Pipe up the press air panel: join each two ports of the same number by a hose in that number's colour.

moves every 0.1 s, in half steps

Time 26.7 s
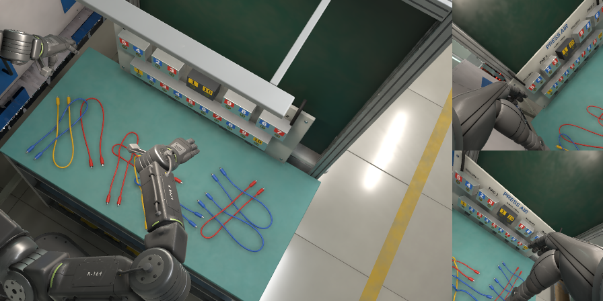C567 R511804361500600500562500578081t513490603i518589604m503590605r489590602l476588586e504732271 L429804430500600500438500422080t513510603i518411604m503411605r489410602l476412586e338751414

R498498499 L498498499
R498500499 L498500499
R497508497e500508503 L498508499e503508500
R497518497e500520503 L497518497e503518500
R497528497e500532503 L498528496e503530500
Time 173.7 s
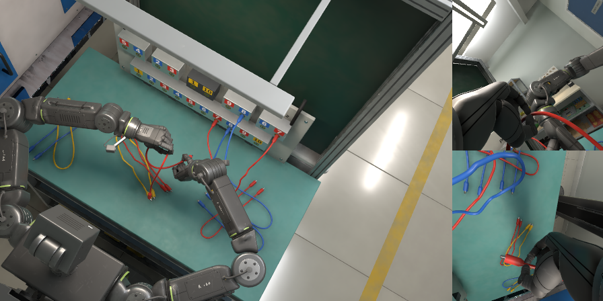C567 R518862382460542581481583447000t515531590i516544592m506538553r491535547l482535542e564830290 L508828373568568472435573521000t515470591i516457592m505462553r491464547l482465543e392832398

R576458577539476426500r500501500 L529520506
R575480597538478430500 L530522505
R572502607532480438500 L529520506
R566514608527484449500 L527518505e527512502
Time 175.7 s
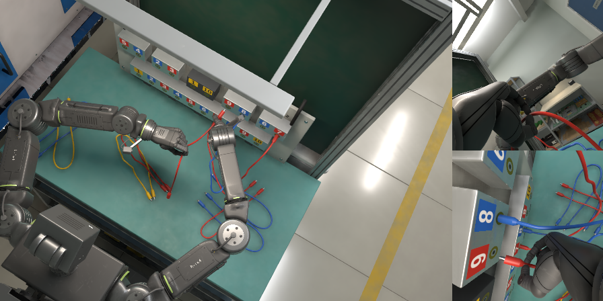C567 R544862419467538587540588477000t515530591i516544592m506538553r492536546l482535542e553830312 L518835375568568472435573521000t515470591i516457592m505462553r491464547l482465543e402835398

hold
hold
hold
hold
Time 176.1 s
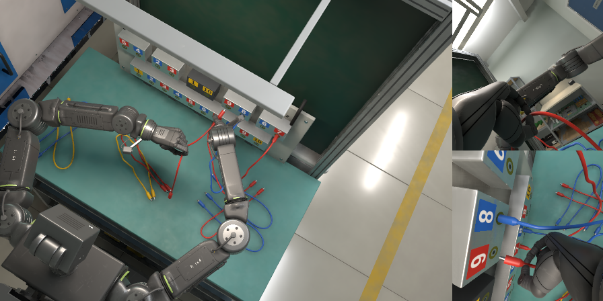C567 R544862419467538587540588477000t515530591i516544592m506538553r492536546l482535542e553830312 L518835375568568472435573521000t515470591i516457592m505462553r491464547l482465543e402835398

hold
hold
hold
hold
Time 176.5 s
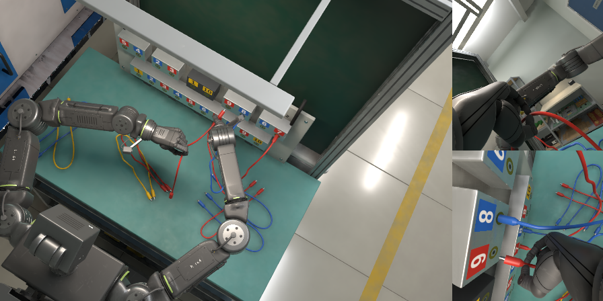C567 R544862419467538587540588477000t515530591i516544592m506538553r492536546l482535542e553830312 L518835375568568472435573521000t515470591i516457592m505462553r491464547l482465543e402835398

hold
hold
hold
hold
R502502501
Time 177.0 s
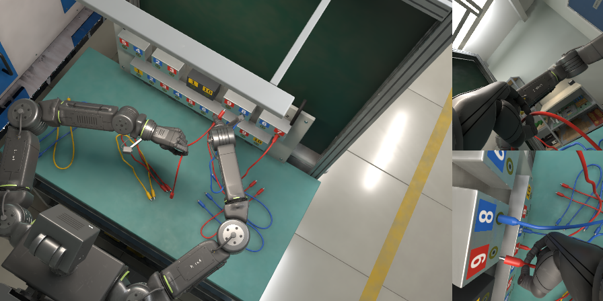C567 R544862419467538587540588477000t515530591i516544592m506538553r492536546l482535542e553830312 L518835375568568472435573521000t515470591i516457592m505462553r491464547l482465543e402835398

R507504504
R509504508
R508500509
R506498508
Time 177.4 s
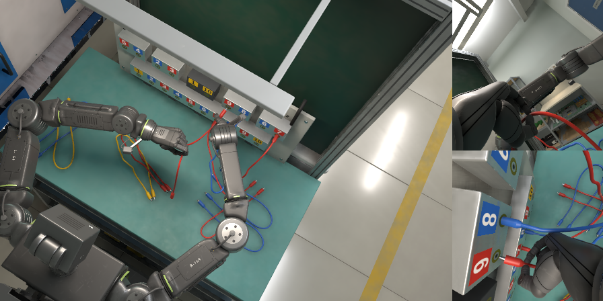C567 R546863421467538587540588477000t515530591i516544592m506538553r492536546l482535542e553831313 L518835375568568472435573521000t515470591i516457592m505462553r491464547l482465543e402835398

R503496505
R503496505
R502494504
R504490501
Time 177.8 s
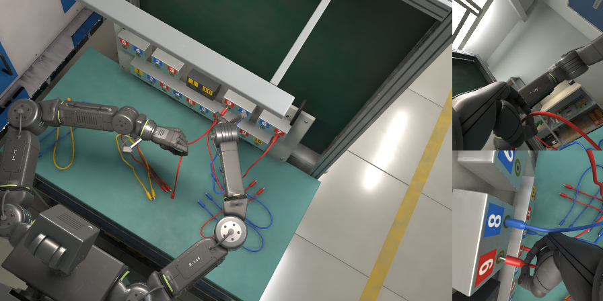C567 R546862422467538587540588477000t515530591i516544592m506538553r492536546l482535542e552831314 L518835375568568472435573521000t515470591i516457592m505462553r491464547l482465543e402835398

R505482497t501512493i502488492
R505478494t502515492i503486490
R505476497t502517490i503484488
R506482502t502518489i504482487
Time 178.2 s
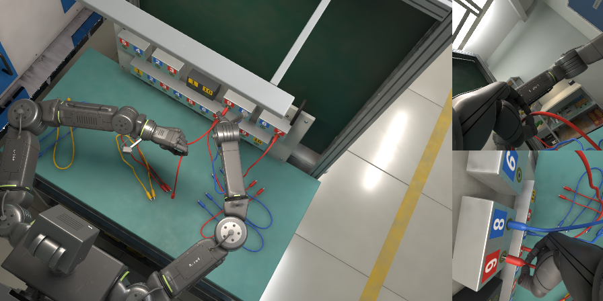C567 R547860421467538587540588477000t515531590i516544592m506538553r492536546l482535542e552830314 L518835375568568472435573521000t515470591i516457592m505462553r491464547l482465543e402836398

R508488512t503520487i505481485
R509494518t503522485i505479483
R510500522
R510502519
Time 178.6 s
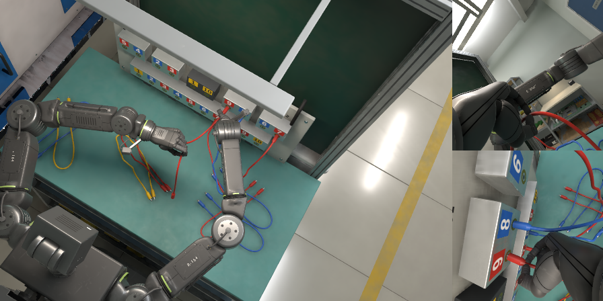C567 R548858423467538587540588477000t515531590i516544591m506538553r492536546l482535542e550830316 L518834374568568472435573521000t515470591i516457592m505462553r491464547l482465543e402836398

R508506515t503521486
R509502508
R510498506i505479484
R506496508
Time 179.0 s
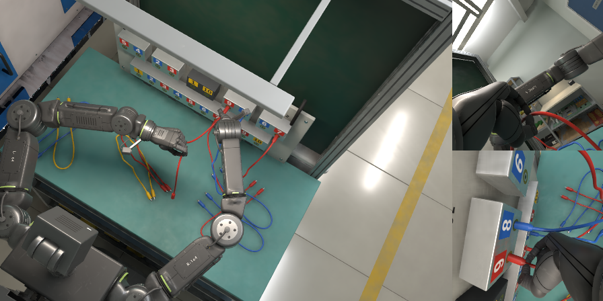C567 R548859423468538587541588477000t515531589i516544591m506538553r492536546l482535542e550830317 L518835374568568472435573521000t515470591i516457592m505462553r491464547l482465543e402836398

R504496508
R499498502
R497498495
R498498493
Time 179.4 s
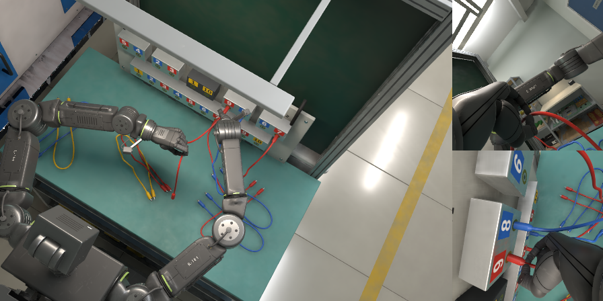C567 R548859423468538587540588477000t515531590i516544591m506538553r492536546l482535542e550830316 L519835375568568472435573521000t515470591i516457592m505462553r491464547l482465543e402836398

hold
hold
hold
hold
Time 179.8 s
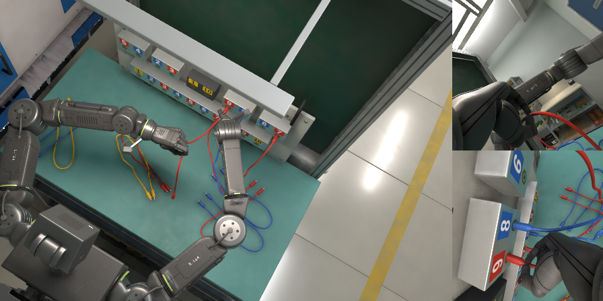C567 R548859423467538587540588477000t515531590i516544591m506538553r492536546l482535542e551830315 L518835375568568472435573521000t515470591i516457592m505462553r491464547l482465543e402836398

hold
Rt502517489i504484487m500499501r500500501l500500501
R497498497t500505496i501497496m500498505r500499505l501499504
Rt499493502i499510500m500499508r500497506l501498506
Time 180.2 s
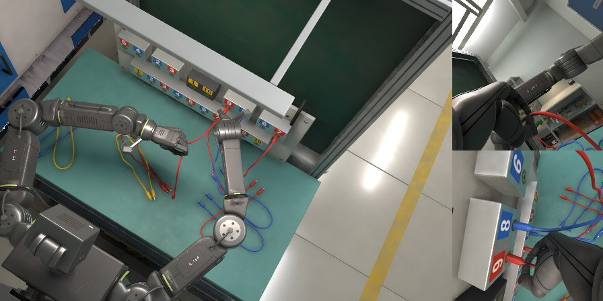C567 R548859423467538587540588477000t515531589i516545591m506537555r492535549l482535545e551829315 L518835375568568472435573521000t515470591i516457592m505462553r491464547l482465543e402835398

Rt499490501i498513500m500499508r500499504l500498504
Rt499488502i498514501r500500503
Rt500493500i499511500m499500503r500500503l500500501
Rt500498500i499507500r500500502
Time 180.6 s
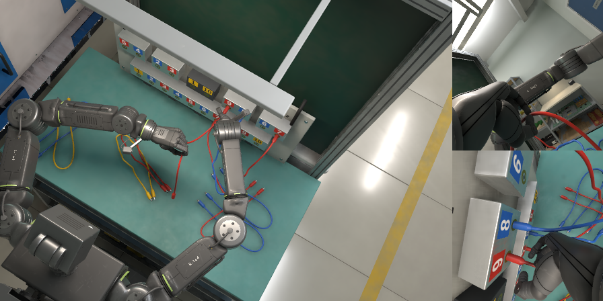C567 R548859423467538587540588477016t514520591i514561591m505536561r492534554l482533548e551829315 L518835375568568472435573521000t515470591i516457592m505462553r491464547l482465543e402835398

Rm499501502r500500502l500500501
Ri500501500m500501502l500500501
Ri500499501m500501502l500500501
Ri500498501
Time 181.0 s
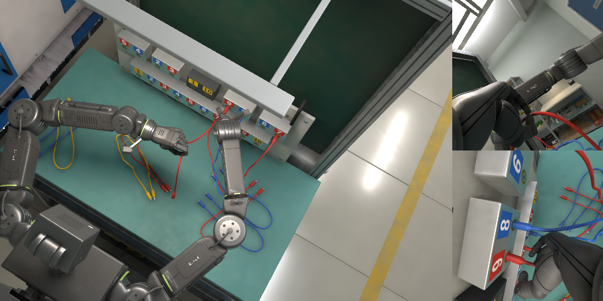C567 R548859423467538587540588477016t514521591i514562592m505537562r492534555l482533549e551829315 L518835375568568472435573521000t515470591i516457592m505462553r491464547l482465543e402836398

Ri500497501l500500501
R504492483i500497500 L498500496
R510484464i500497500 L495500493
R505478429i500497499 L495498490
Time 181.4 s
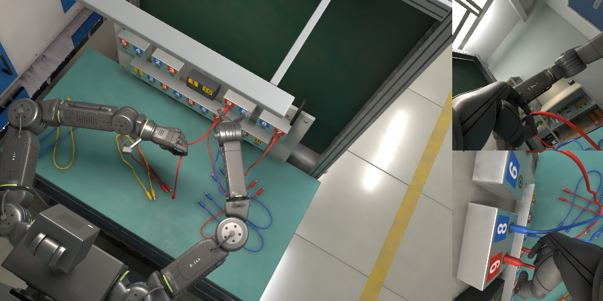C567 R549857419468538587540588477015t514521591i514559592m505537563r492534555l482533550e552829313 L518835375568568472435573521000t515470591i516457592m505462553r491464547l482465543e401835398

R491474393l501500500 L495498488
R471474363m500500499 L493498486
R459476347 L493498486
R448486344495504509500e539492379 L492498488
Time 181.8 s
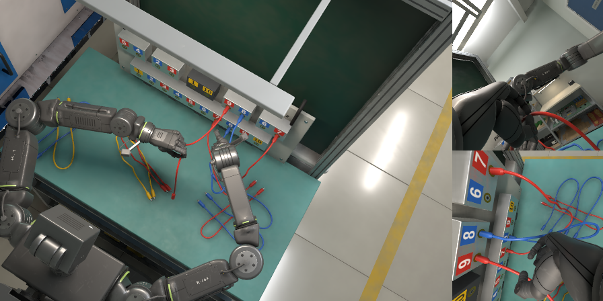C567 R545853397468537587541588477014t514521591i514557591m505537563r492534555l482533550e562827295 L517835373568568472435573521000t515470591i516457592m505462553r491464547l482465543e400835398

R443496347488508521500i500501500e529498388 L492498488t502486493i503513491
R441512359479518540500e520508405 L492500488t501491495i502509494
R442526373471526556500e515518421 L492500488t501492496i502508495
R447538392465532567500e510524438 L493500489
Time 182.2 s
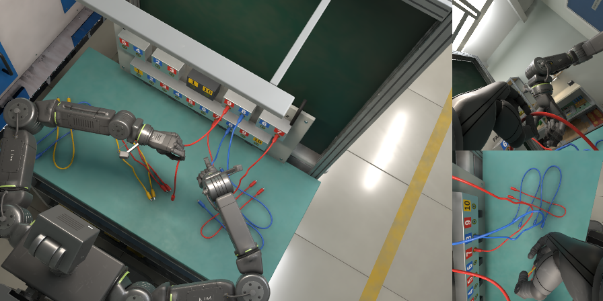C567 R535856373470540587515592463014t514521591i514558591m505537562r492534555l482533550e566828276 L516835371568568472435573521000t515470591i516456592m505462553r491464547l482465543e399833398

R451544409461532571500i500499500e508526447 L492498491
R452546423461534574500 L491498489
R456546431461534574500 L492498488
R456548434461536574500 L492500488
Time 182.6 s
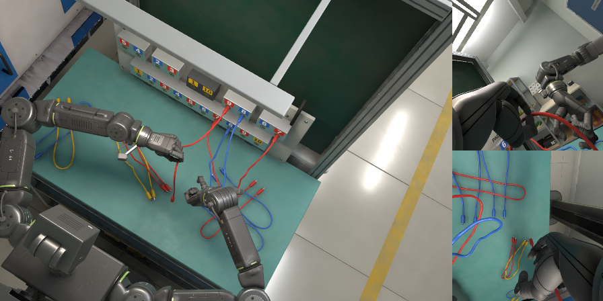C567 R528864360469545584468578446014t514521591i514558591m505537562r492534555l482533550e567833267 L515835369568568472435573521000t515470591i516456592m505462553r491464547l482465543e398832398

R459548434462536573500 L492498488
R459548434462536573500 L492498488
R460548435462536576500 L492498488
R459548437462536576500 L492500488
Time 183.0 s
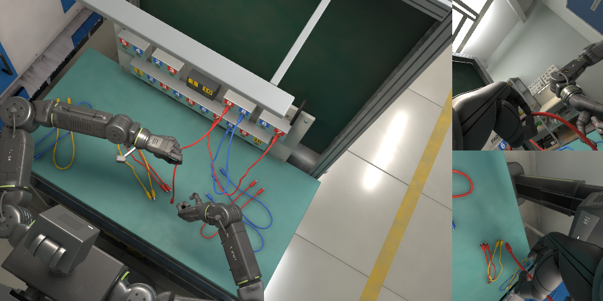C567 R521872349466549580429543444014t514521591i514558591m505537562r492534555l482533550e567839257 L514835368568568472435573521000t515471591i516456592m505462553r491464547l482465543e398831398

R461548438462534573500 L492500491
R465540445468530562500 L492498491
R472532456474524549500 L492498491
R482520472483516533500
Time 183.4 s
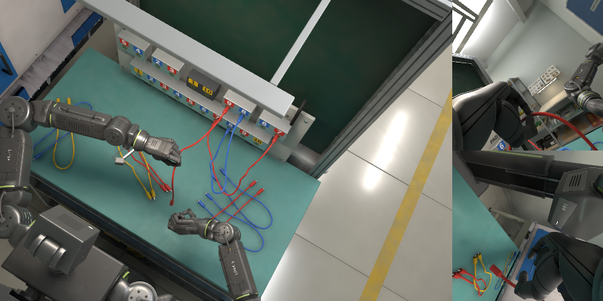C567 R515879340462550578411505454014t514521591i514558591m505537562r492534555l482533550e564843247 L513835366568568472435573521000t515471591i516456592m505462553r491464547l482465543e397830398

R489510485
hold
hold
hold
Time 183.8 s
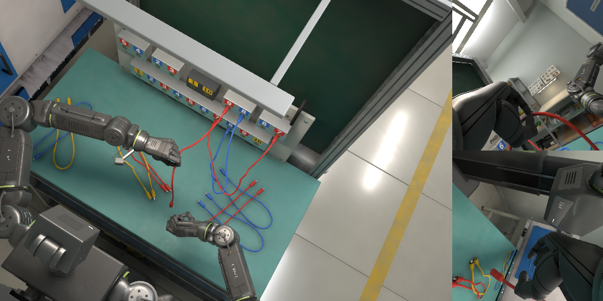C567 R515880339461551577410499456014t514521591i514558591m505537562r492534555l482533550e564844245 L513835366568568472435573521000t515471591i516456592m505462553r491464547l482465543e397830398

L497498497
hold
hold
R497498500 L497498497
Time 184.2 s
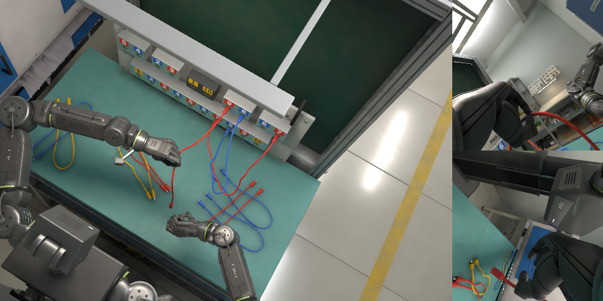C567 R515880339461551577410499456014t514521591i514558591m505537562r492534555l482533550e564844245 L513835366568568472435573521000t515471591i516456592m505462553r491464547l482465543e397829398

hold
hold
hold
hold
hold
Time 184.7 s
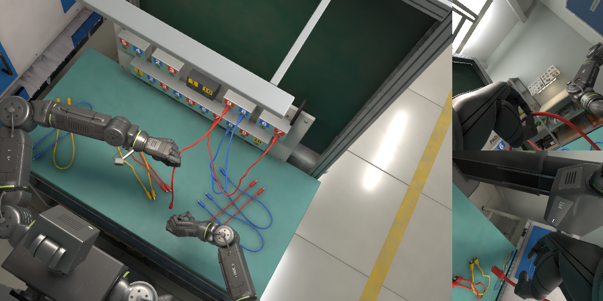C567 R515880339461551577410499456014t514521591i514558591m505537562r492534555l482533550e564844246 L513835366568568472435573521000t515471591i516456592m505462553r491464547l482465543e397829398

hold
R490514518503500500500
R483530538504500501500
R478540554506500500500
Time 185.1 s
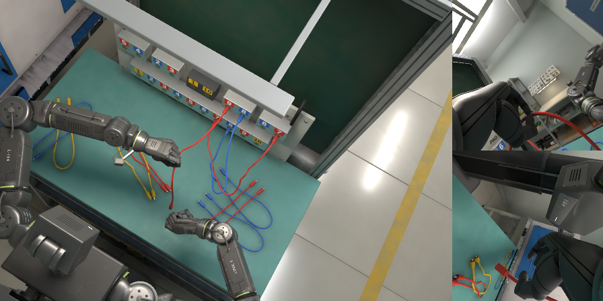C567 R513883343461549578411499455014t514521591i514558591m505537562r492534555l482533550e565845249 L513835366568568472435573521000t515471591i516456592m505462553r491464547l482465543e397829398

R475538557e514512570 L497498500
R475528555504502498500e511508564
R475516545e508504556
R483506530
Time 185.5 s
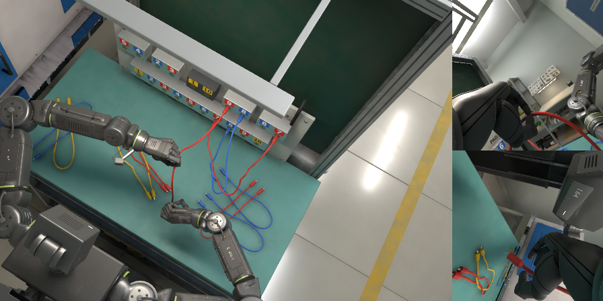C567 R509888352461548579410501456014t514521591i514558591m505537562r492534555l482533550e567847260 L513835366568568472435573521000t515471591i516456592m505462553r491464547l482465543e397829397

hold
hold
hold
Rt500503500i500497500
Rt501505500i501495500
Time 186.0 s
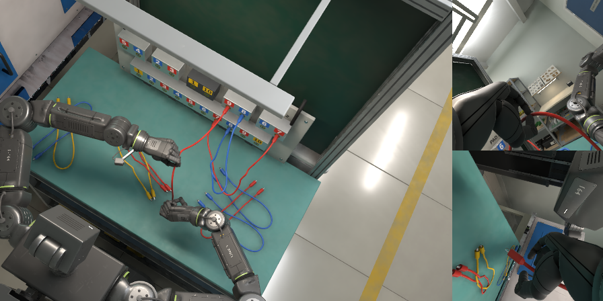C567 R509888353462548579410501456012t514522591i514556592m505537562r492534555l482533550e567847262 L513835366568568472435573521000t515471591i516456592m505462553r491464547l482465543e397829398

hold
Rt500503500i500495500
Rt500502500i500495500
Ri500495500
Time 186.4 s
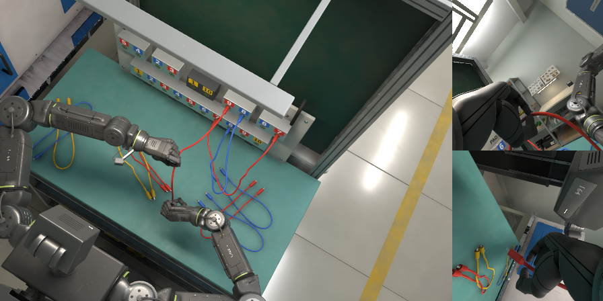C567 R509888353462548579410501456005t515526591i515551592m505537562r492534555l482533550e567847262 L513835366568568472435573521000t515471591i516456592m505462553r491464547l482465543e397829398

Rt500502500i501495500
Rt500503500i501495500
Ri501495500
Rt500504499i501495499
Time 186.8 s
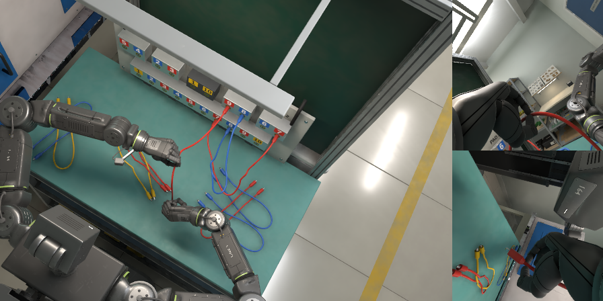C567 R509888353462548579410501456000t515528591i516545592m505537562r492534555l482533550e567847262 L513835366568568472435573521000t515471591i516456592m505462553r491464547l482465543e397829397

Rt500504500i500495499
Rt500505499i500495498
Rt500503499i500497499
Rt501509495i502491494m500500499r500500499l500500499
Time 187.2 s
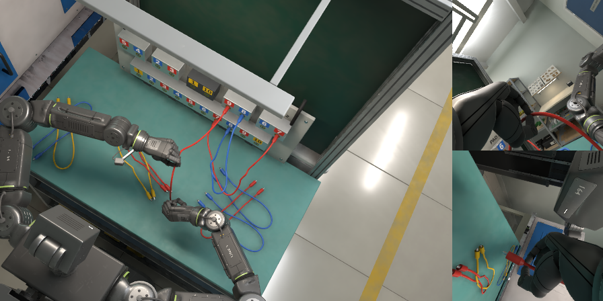C567 R509888353462548579410501456000t514529591i516544593m505537562r492534555l482533550e567847262 L513835366568568472435573521000t515471591i516456592m505462553r491464547l482465543e397829397

Rt503517489i504484488m500500497r500500497l500500498
Rt504523484i505479482
Ri505480483m500500497l500500498
Rt503520487i505482485m500500497r500500498l500500498
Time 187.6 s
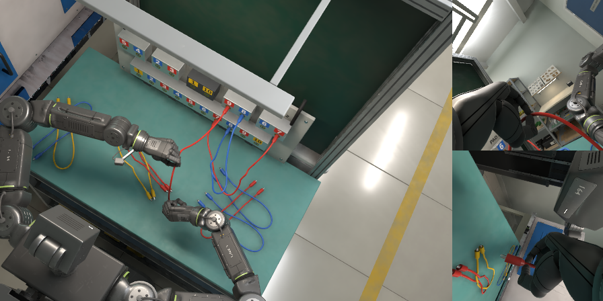C567 R509888353462548579410501456000t515531590i516544591m505537559r492534552l482533547e567847262 L513835366568568472435573521000t515471591i516456592m505462553r491464547l482465543e397829397

Rt502515491i503485490r500500498
Rt501511495i502489494m500500497r500500498l501501498
Rt501510495i502490494r500500498
Rm500500498r500500498l500501498
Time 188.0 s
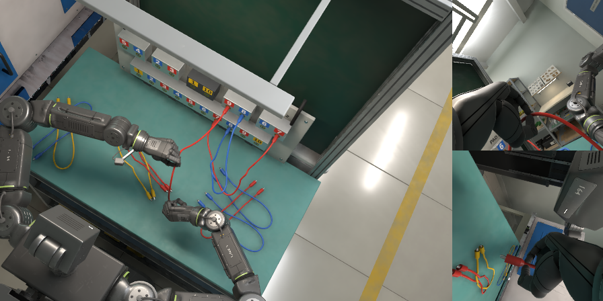C567 R509888353462548579410501456000t515530590i516544592m505537556r492534550l483534545e567847262 L513835366568568472435573521000t515471591i516456592m505462553r491464547l482465543e397829397

Rm500500498r500500498
Rm500500498r500501498l500500498
Lt501492496i502507495
Rm500501498l500501499 Lt500498498i500500497m500500502r500501502l500500501
Rr499501499 Lt500505499i499491499m500501506r500502505l501501504
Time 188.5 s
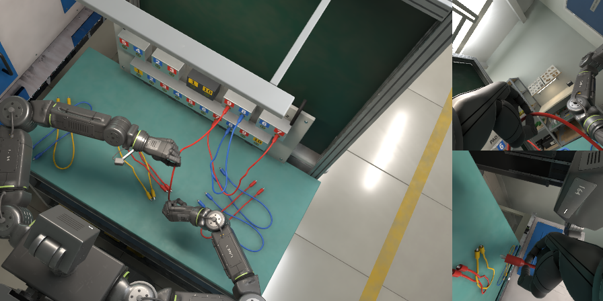C567 R509888353462548579410501456000t515530590i516544592m505538553r492535548l482535543e567847262 L513835366568568472435573521000t514470590i516455591m506462554r491465548l482465543e397829397

Lt500509501i499486500m500501508r500502507l501502506
Lt500510501i498486500r500501506
Lt500505500i499493500m500500504
Lr500500502l500500501
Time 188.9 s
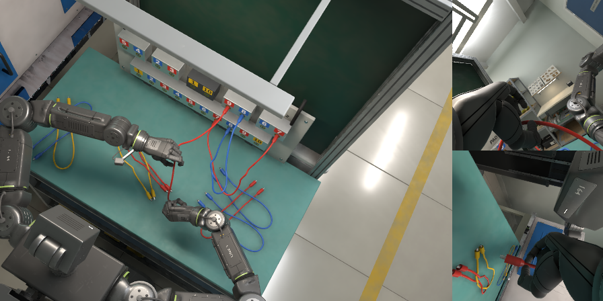C567 R509888353462548579410501456000t515530590i516544592m505538552r491536547l482535543e567847262 L513835366568568472435573521014t514479590i514442591m506463562r492466555l482467549e397829397

Ll500500501
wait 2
L493496499
L485486503
R503498497503498497500 L472476508
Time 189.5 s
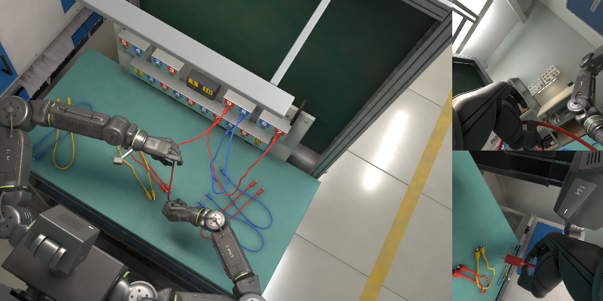C567 R509888353462548579410501456000t515530590i516544592m505538552r491536547l482535543e567847262 L512834366568568472435573521014t514479590i514442591m506463562r492466555l482467550e396829397

R514498496513496488500 L459466515
R531498495525494474500 L445470519499496504500
R550498493540492458500 L428484526497492510500
R565500492549490448500 L417504530496486517500
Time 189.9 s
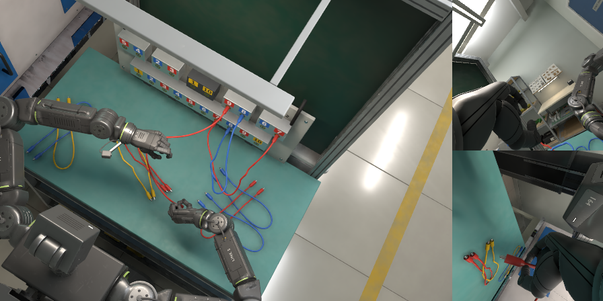C567 R515888353466541585414523455000t515530590i516544591m505538552r491536547l482535543e567846258 L503830370566570474432571519014t514479590i514442591m506463562r492466555l482467550e388828396

R572500490555488441500 L411522535495482522500e408476472
R575502492556486440500t501512494i502489493 L408534538495478525500e408476467
R577502499557486438500t502514492i503487491 L408538538495478525500e409482462
R580502507557486438500 L408540538494478526500
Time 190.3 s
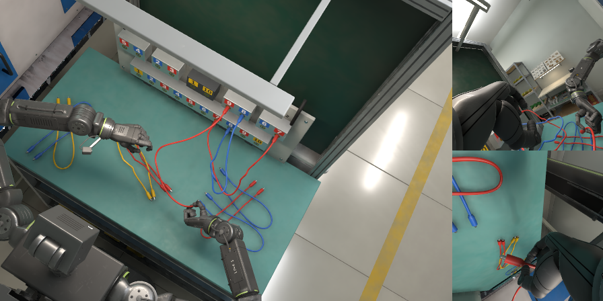C567 R528888352470522593433565463000t515530590i516543591m505538552r491536547l482535543e565845249 L487836377559578479421561507014t514479590i514442591m506463562r492466555l482467550e371824391

R583504520557488438500 L408542538494478526500
R586506538556488440500t502516491i503485490 L408542538494478526500
R591512563555488441500t502518489i504484488 L408542538494478526500
R590514589552488444500t502520488i504482486 L408540538494478526500
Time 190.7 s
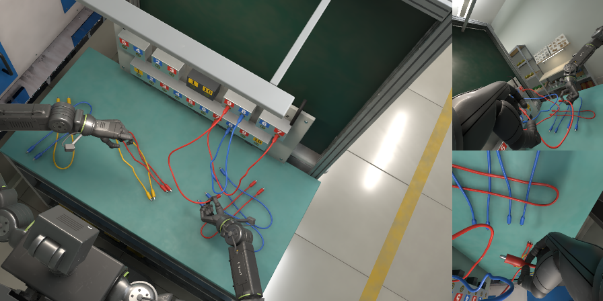C567 R544888360466501594464592486000t515530590i516543591m505538552r491536547l482535543e565846248 L471843384549585483413549494014t514479590i514442591m506463562r492466555l482467550e357826384

R582516611547490451500t503522486i505481484e516522587 L408540538494478529500
R567514622538492461500 L407542539494478529500
R548512626526496472500 L408542540495478527500
R529510627517498483500 L410542539494480526500
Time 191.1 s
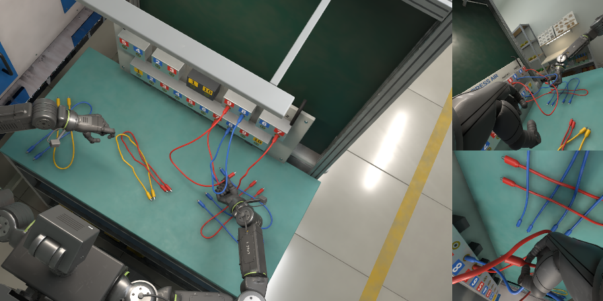C567 R555891380460490591486599505000t515531590i516544591m505538552r491536547l482535543e567851264 L455851391538592486408535480014t514479590i514442591m506463562r492466555l482467550e347831377

R515506625 L408540538494480526500
R507508619 L412540536494480526500
R507508610 L419536534495480525500
R510510597 L433530527496484520500
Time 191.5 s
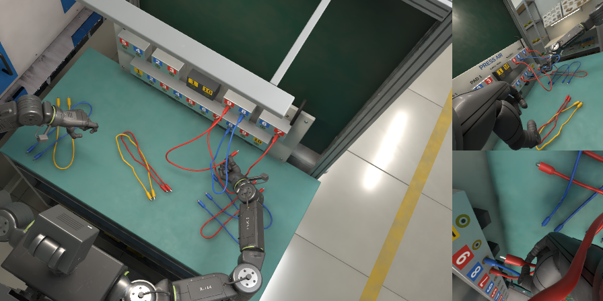C567 R557892400459488590488599507000t515531590i516544591m505538552r491536547l482535543e565856284 L440858398526596486407520468014t514479590i514442591m506463562r492466555l482467550e340837370

R513512584 L449522520497488516500
R512512563 L466514513498492512500
R507508538 L482506506
hold
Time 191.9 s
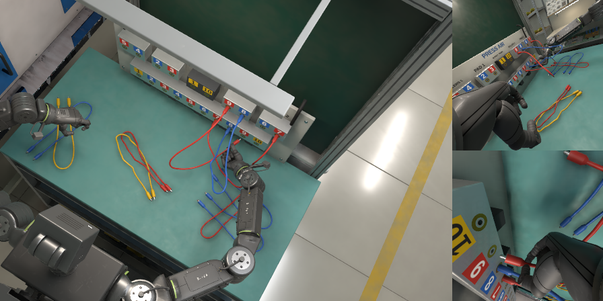C567 R559894410459488591488599507000t515531590i516544591m505538552r491536547l482535543e560859297 L434861400521597486408514463014t514479590i514442591m506463562r492466555l482467550e338839368

Rt502518489i504483487r500501499
Rt501514493i503487492l500500499 L500498497
Rt501510495i502490494
hold
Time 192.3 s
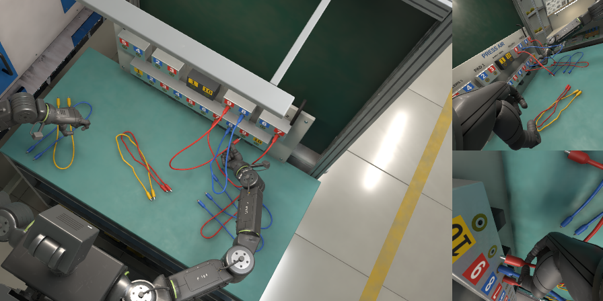C567 R559894411460488591488599507000t515530590i516544591m505538552r491536546l481535542e560859298 L434861400521597486408514463014t514479590i514442591m506463562r492466555l482467550e338839368

hold
R500498497 L501500498
Rl500500501
L501500498
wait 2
R503502503
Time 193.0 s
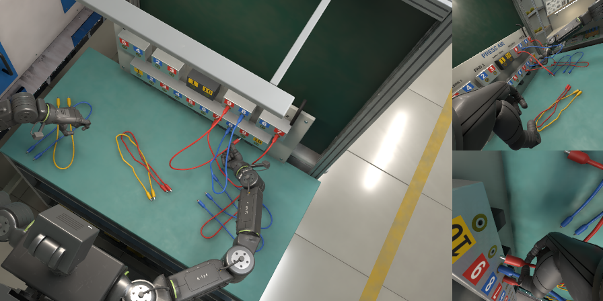C567 R559894411460488591488599507000t515530590i516544591m505538552r491536546l481535543e560859297 L434861400521597486408514463014t514479590i514442591m506463562r492466555l482467550e338839368

R508504506
R509504508
R509500508
R508498506
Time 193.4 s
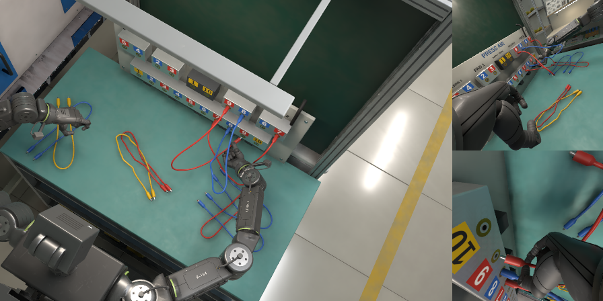C567 R561895412460488591488599507000t515530590i516544591m505538552r491536546l481535543e559860300 L434861400521597486408514463014t514479590i514442591m506463562r492466555l482467550e338839368

R506496505
R505496507
R506496505
R507494501
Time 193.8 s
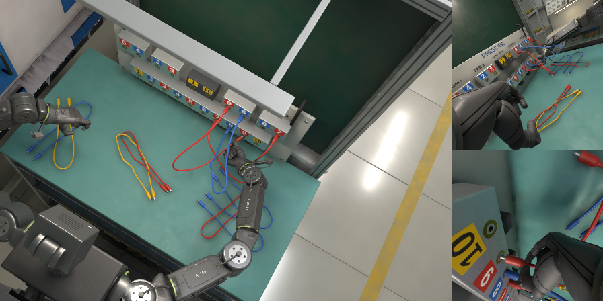C567 R562895413460488591488599507000t515530590i516544591m505538552r491536546l481535543e558860302 L434861400521597486408514463014t514479590i514442591m506463562r492466555l482467550e338839368

R511492493
R512488489t501513493i502488492
R515488489t502515491i503486490
R515488489t502517490i503484489
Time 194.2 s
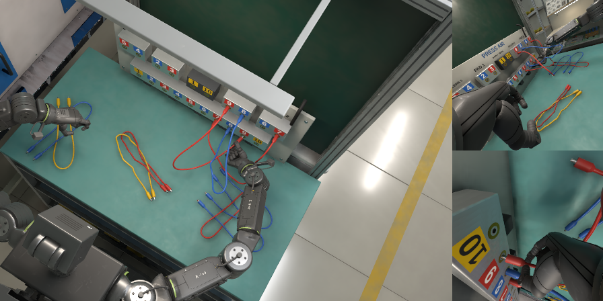C567 R564893412460489591488599507000t515531590i516544591m505538552r491536546l481535543e559859301 L434861400521597486408514463014t514479590i514442591m506463562r492466555l482467550e338839368

R515488492t503519489i504482487
R514490499t503520487i505481485
R514492509t503521486i505480484
R511496517
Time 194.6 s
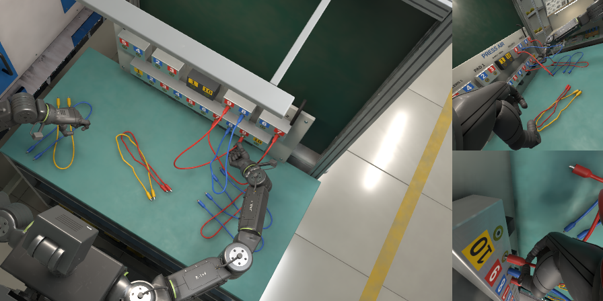C567 R565892411460489591488599507000t515531589i516544591m505538552r491536546l481535543e559859300 L434861400521597486408514464014t514479590i514442591m506463562r492466555l482467550e338839368

R510498522t503521487i505480485 L503500500
R507500519
R507502516
R507502511
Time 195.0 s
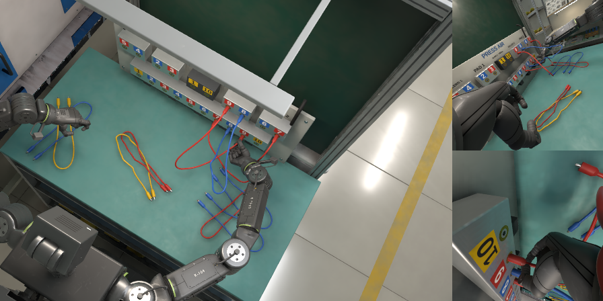C567 R566892413460488591488599507000t515531589i516544590m505538552r491536546l481535543e557859304 L434861400521597486408514464014t514479590i514442591m506463562r492466555l482467550e338838368

R510498503
R509496505
R506494505
R504496498
R501498493
